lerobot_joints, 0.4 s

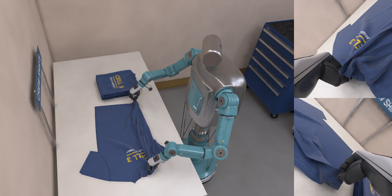R joints 22 33 -21 108 22 -76 27, 502 -265 883, 0 0 -100, 100 2 0, 0, tips 15 38 124, 21 53 126, 3 52 124. L joints 20 37 -22 94 25 -60 25, 516 321 821, 0 0 -100, -100 -2 0, 2, tips 13 -36 125, 19 -51 126, 4 -56 128. Torso joints 351. Base. Camera 824 1092 2258, -21 -68 -70, -96 26 4
{"right_j1.pos": 21.6, "right_j2.pos": 33.0, "right_j3.pos": -20.9, "right_j4.pos": 108.3, "right_j5.pos": 21.6, "right_j6.pos": -75.9, "right_j7.pos": 26.9, "right_grip.pos": 0, "right_thumb_x.pos": 15.4, "right_thumb_y.pos": 38.0, "right_thumb_z.pos": 123.9, "right_index_x.pos": 20.8, "right_index_y.pos": 52.8, "right_index_z.pos": 125.7, "right_middle_x.pos": 3.4, "right_middle_y.pos": 51.8, "right_middle_z.pos": 123.8, "left_j1.pos": 20.3, "left_j2.pos": 37.0, "left_j3.pos": -22.4, "left_j4.pos": 94.1, "left_j5.pos": 24.8, "left_j6.pos": -60.1, "left_j7.pos": 24.8, "left_grip.pos": 2, "left_thumb_x.pos": 12.9, "left_thumb_y.pos": -36.4, "left_thumb_z.pos": 124.6, "left_index_x.pos": 19.2, "left_index_y.pos": -50.6, "left_index_z.pos": 125.6, "left_middle_x.pos": 4.3, "left_middle_y.pos": -56.3, "left_middle_z.pos": 127.8, "t1.pos": 351.0, "forward.pos": 0.0, "left.pos": 0.0, "turn_left.pos": 0.0}

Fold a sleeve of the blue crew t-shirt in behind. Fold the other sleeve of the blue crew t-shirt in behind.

{"right_j1.pos": 21.5, "right_j2.pos": 33.1, "right_j3.pos": -20.8, "right_j4.pos": 108.5, "right_j5.pos": 21.5, "right_j6.pos": -75.9, "right_j7.pos": 26.9, "right_grip.pos": 0, "right_thumb_x.pos": 19.1, "right_thumb_y.pos": 68.0, "right_thumb_z.pos": 109.6, "right_index_x.pos": 19.2, "right_index_y.pos": 31.7, "right_index_z.pos": 115.6, "right_middle_x.pos": 4.8, "right_middle_y.pos": 44.6, "right_middle_z.pos": 119.9, "left_j1.pos": 18.5, "left_j2.pos": 37.9, "left_j3.pos": -21.7, "left_j4.pos": 96.4, "left_j5.pos": 24.9, "left_j6.pos": -60.8, "left_j7.pos": 25.7, "left_grip.pos": 0, "left_thumb_x.pos": 17.7, "left_thumb_y.pos": -59.8, "left_thumb_z.pos": 115.3, "left_index_x.pos": 19.8, "left_index_y.pos": -34.0, "left_index_z.pos": 118.6, "left_middle_x.pos": 4.6, "left_middle_y.pos": -44.0, "left_middle_z.pos": 121.9, "t1.pos": 351.1, "forward.pos": 0.0, "left.pos": 0.0, "turn_left.pos": 0.0}
